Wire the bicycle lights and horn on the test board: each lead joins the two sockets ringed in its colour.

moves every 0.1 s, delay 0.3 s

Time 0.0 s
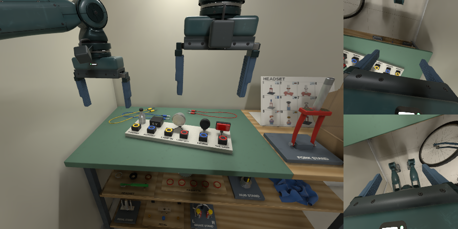C527 R521525324500600500599500490110e574484272 L456542348500600500400500510110e409501291 E506527

hold
B502501498
B506505494
B511510488
B517515482
B523520476
B527524471
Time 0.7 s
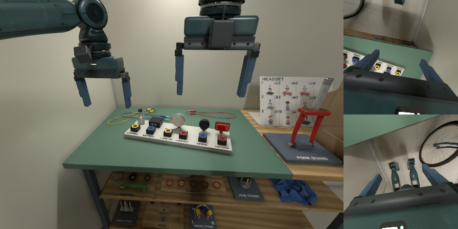C527 R521525324500600501599500490110e574484272 L456542348500600500400500510110e409501290 E506527

B531527466
B535530462
B538532460
B540534458
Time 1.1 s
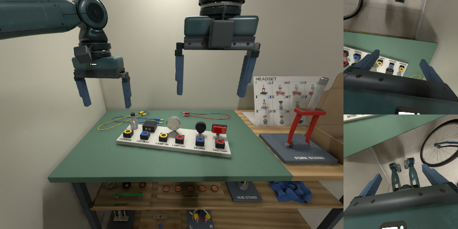C527 R521525324500600501599500490110e574484271 L456542348500600500400500510110e410501288 E506527

B542535456
B542535456
B541534457
B539533458
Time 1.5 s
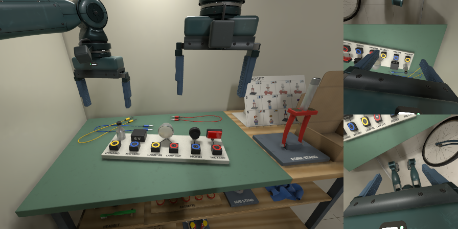C527 R521525324500600501599500490110e575484271 L456542348500600500400500510110e410501287 E506527

B537531460
B534529463
B531526467
B527523471
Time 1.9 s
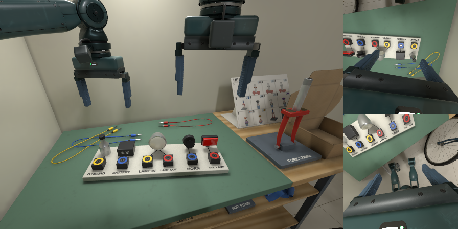C527 R521525324500600500599500490110e575484271 L456542348500600500400500510110e410501287 E506527

B522519477
B516514483
B511509488
hold
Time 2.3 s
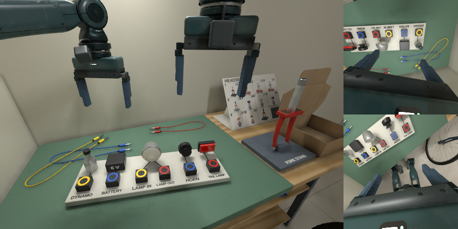C527 R521525324500600500599500490110e574484271 L456542348500600500400500510110e410501289 E506527

hold
hold
hold
hold
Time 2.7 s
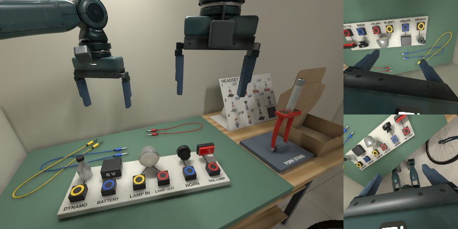C527 R521525324500600500599500490110e574484272 L456542348500600500400500510110e409501291 E506527

hold
hold
L491512507500504500460
L480524515500508500460
L471534524501510499460
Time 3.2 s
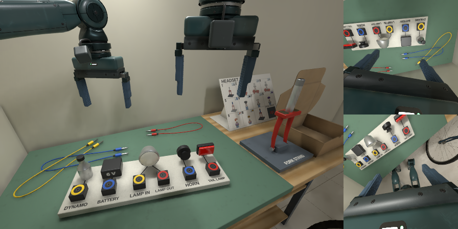C527 R521525324500600500599500490110e574484272 L456542348500600500400500510110e409501291 E506527

L467537531502511499460
L465538536504511498460e492522509
L465537539506510497460e493521508
L465536540508509496460
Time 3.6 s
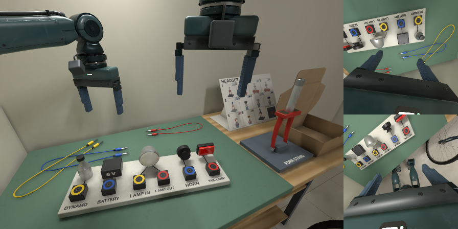C527 R521525324500600500599500490110e574484272 L448551354501600500402501520089e406506293 E506527

L465536540509508496500
L465536539511507495500
L464536538513506494500
L463537535515505493500
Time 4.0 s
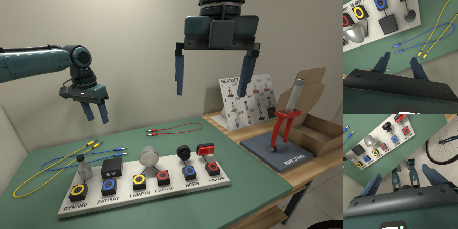C527 R521525324500600501599500490110e574484272 L433567371506600507406503535053e402517297 E506527

L463539532517504493500e488528499
L462541526518503493500
L463540520518502493500
L470532513516501494500
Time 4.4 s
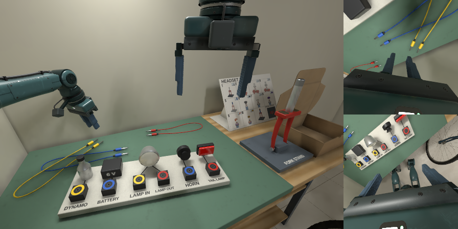C527 R521526324500600501599500490110e574484272 L419581385514597521410504543031e399530299 E506527

L479522507512500496500
L490510503506500498500
L497503501502500499500
hold
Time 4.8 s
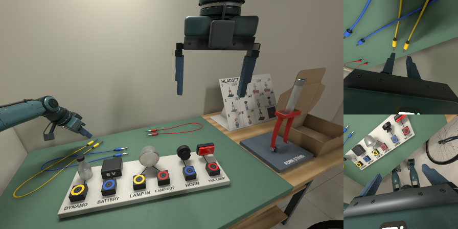C527 R521525324500600500599500490110e574484272 L402600396526585546412501548031e393543296 E506527

hold
L503507502500499500500
L505514503
L505517503
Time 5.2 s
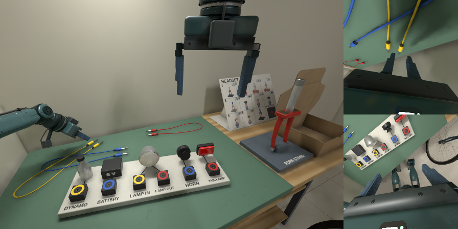C527 R521525324500600500599500490110e574484272 L399603396528582550412500548031e391546295 E506527

L503517503
L502514503
L501511502
L501506501
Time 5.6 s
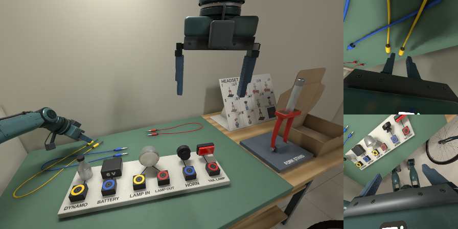C527 R521525324500600500599500490110e574484272 L400608397527582550412500547031e393548296 E506527

L500504501500499500500
hold
hold
L500500500500500500469
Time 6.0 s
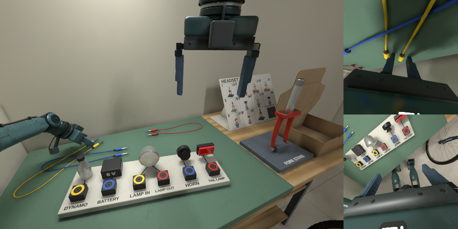C527 R521525324500600500599500490110e574484272 L401613398527582550412500547031e394551298 E506527

hold
hold
hold
hold
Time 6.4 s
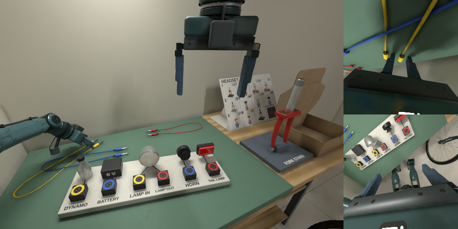C527 R521525324500600500599500490110e574484272 L401613399527582551412500547030e395551298 E506527

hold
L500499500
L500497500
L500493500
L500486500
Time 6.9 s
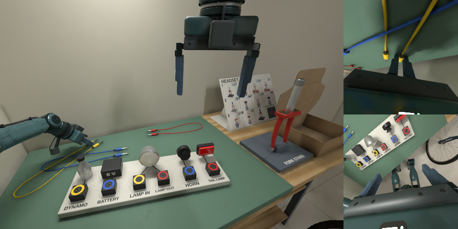C527 R521525324500600500599500490110e574484272 L401613399527582551412500547013e395551298 E506527

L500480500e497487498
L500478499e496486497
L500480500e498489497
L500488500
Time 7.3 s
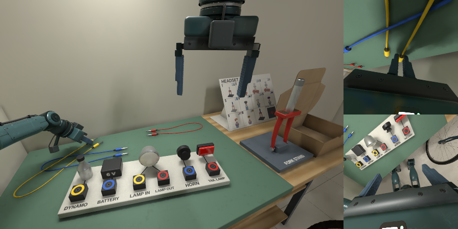C527 R521525324500600500599500490110e574484272 L401611399527582551412500547013e394550297 E506527

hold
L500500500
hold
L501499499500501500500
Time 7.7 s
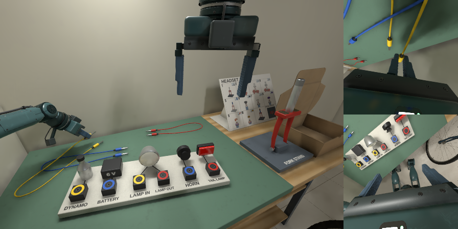C527 R521525324500600500599500490110e574484272 L401602398527582551412500547013e393545297 E506527

L507493494496506502500
L514486488492513506500
L522479480489519510500
L528475473486523512500
L530474468485524514500
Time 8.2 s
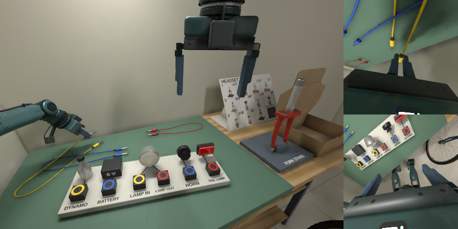C527 R521525324500600500599500490110e574484272 L403600397528584546415500552013e393544297 E506527

L532474466485524516500e513473505
L533474463487523517500e511471503
L533475462488522518500e510473499
L532477460490522519500e510474499
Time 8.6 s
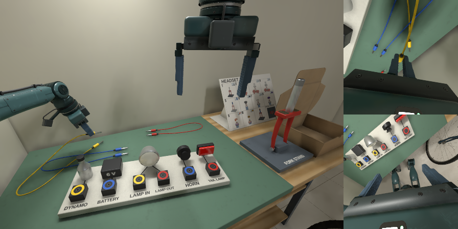C527 R521525324500600500599500490110e574484272 L413591386523595523434498575013e397536299 E506527

L531479460491521520500e512475499
L531481458492521521500e513476499
L529484457494521523500e515476499
L525489457496520524500e517477499
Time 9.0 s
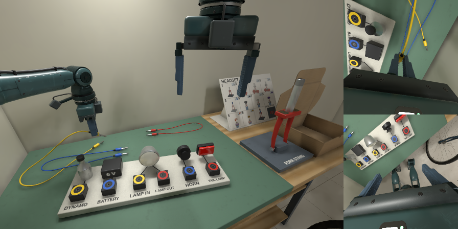C527 R521525324500600500599500490110e574484272 L429579368497600500467499594013e401524299 E506527

L521495456498520526500e519479500
L511504457501519529500e520482501
L500514459503518530500
L484526468504516529500
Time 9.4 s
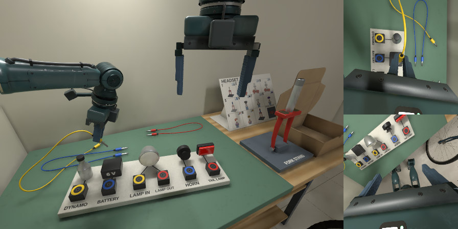C527 R521525324500600500599500490110e574484272 L441573349461592499498500600013e407513298 E506527

L473534477505513526500
L473530486504509518500
L480521493503505510500
L489511498502502504500
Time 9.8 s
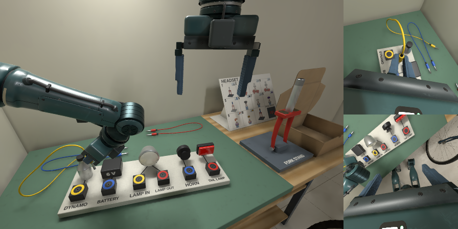C527 R521525324500600500599500490110e573484272 L439579335430570516522499598013e415508300 E506527

hold
hold
hold
L497501493499500500500
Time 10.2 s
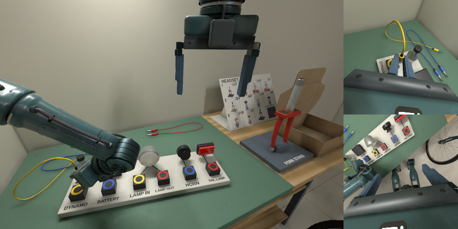C527 R521525324500600500599500490110e574484272 L430588331421555526531499595013e416512303 E506527

L495502488e496497497
L495503490499500500500
L498505494
L499506498
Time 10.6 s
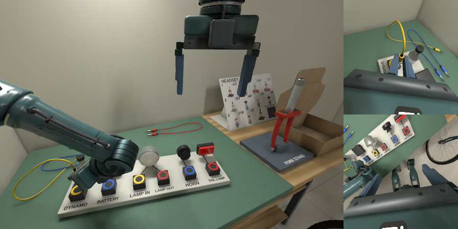C527 R521525324500600500599500490110e574484272 L429589329421555526531500595013e416512303 E506527

L500506500
L500506500
L500506500
L500506500
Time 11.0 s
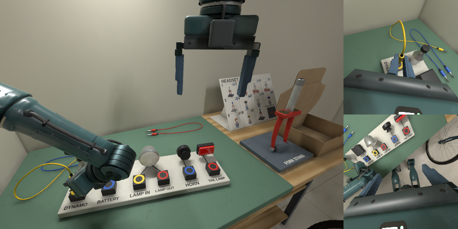C527 R521525324500600500599500490110e574484272 L429591327421555526531501595013e415513302 E506527

L500506500
hold
hold
hold
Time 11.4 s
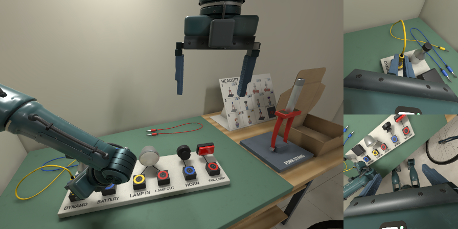C527 R521525324500600500599500490110e574484272 L428593327420555526531500595013e416514304 E506527

hold
L501504499
L501509499
L501514500
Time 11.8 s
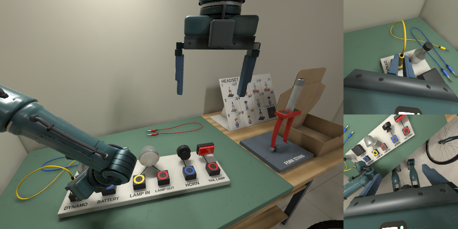C527 R521525324500600500599500490110e574484272 L428594327420555526531500595013e416515304 E506527

L500516500
L500517500
L500520499
L500516499
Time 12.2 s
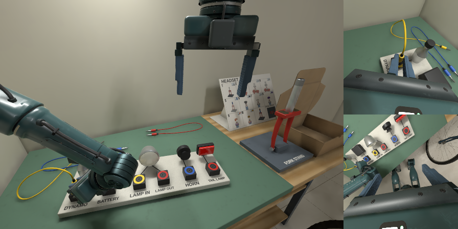C527 R521525324500600501599500490110e574484272 L428597327419553526531500595013e417517306 E506527

L500512500
hold
hold
L500506500
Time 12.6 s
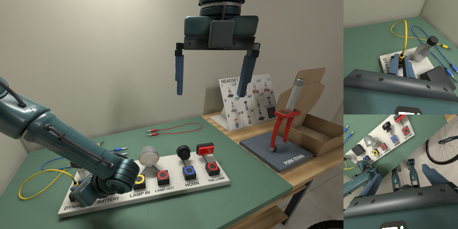C527 R521525324500600501599500490110e573484272 L428599328419552526531500595013e418519307 E506527

L499501500
L500500500
L500499500
hold
hold
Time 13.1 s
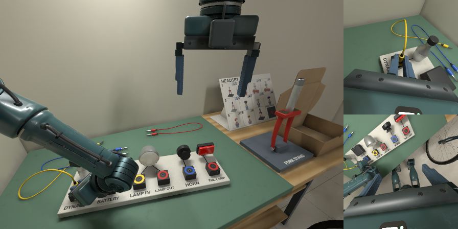C527 R521525324500600500599500490110e574484272 L429599327420554526531500595013e418519306 E506527

L500499500500500500519
L500500500
hold
hold
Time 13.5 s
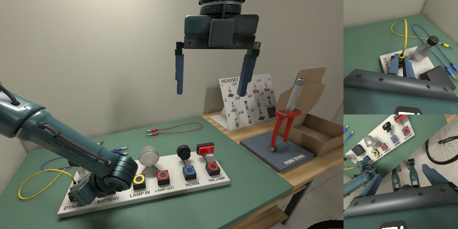C527 R521525324500600500599500490110e574484272 L429599327420555526531500595014e417518306 E506527

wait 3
L504498498
L509493497
L515486495
L521481495500500498500e512487499
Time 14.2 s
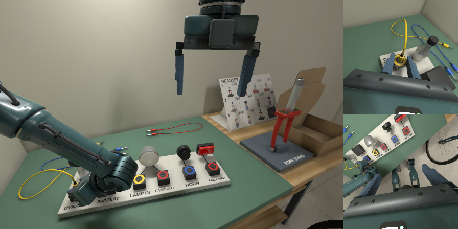C527 R521525324500600500599500490110e574484272 L429599327420555526531500595032e417518306 E506527

L530479499497497492500
L537479505494492484500
L537480517492488475500
L531482529492485469500
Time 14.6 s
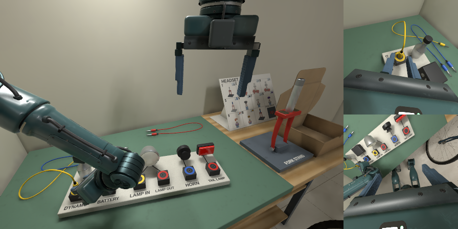C527 R521525324500600500599500490110e574484272 L435594325421556526531500595032e421515306 E506527

L516489540494484467500
L502498547497484468500
L490506550499484470500e474521495
L483513551501485472500e477523495
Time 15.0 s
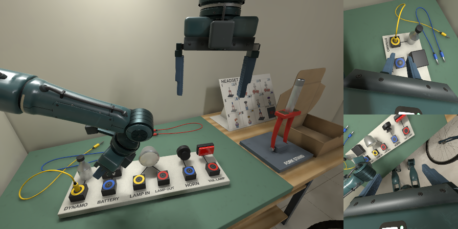C527 R521526324500600500599500490110e574484272 L450585332442581507515502599032e416513303 E506527

L480519550503486473500e479526496
L480524548505487473500
L483530545507488472500
L487535540508488472500
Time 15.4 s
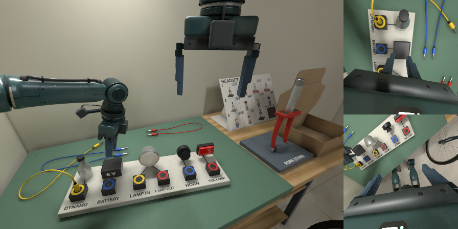C527 R521525324500600501599500490110e574484272 L448586353485599496493503600032e405522301 E506527

L492531530508491477500
L496524519507494484500
L498513509504496492500
L499505502
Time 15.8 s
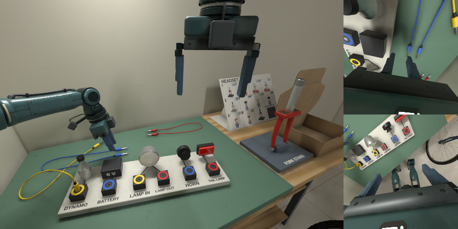C527 R521525324500600501599500490110e574484272 L442597372527596505475502597032e399536300 E506527

hold
hold
hold
hold
